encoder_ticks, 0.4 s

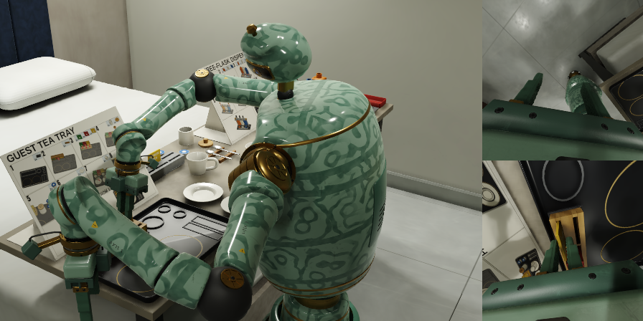R joints 106 5 -108 80 -103 73 156, 528 52 72, 5 19 -98, -97 23 -1, 15. L joints -34 75 68 113 149 -148 93, 329 532 198, 0 0 -100, 38 -93 0, 70. Torso joints 243. Base. Camera -199 1261 903, 28 -85 -44, -95 -31 0
3255,2109,820,2958,878,2884,3821,15,1656,2899,2822,3339,3742,360,3104,70,243,0,0,2048

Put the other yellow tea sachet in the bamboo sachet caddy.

3314,2151,841,3000,905,2933,3794,15,1656,2900,2822,3340,3742,361,3105,70,243,0,0,2048
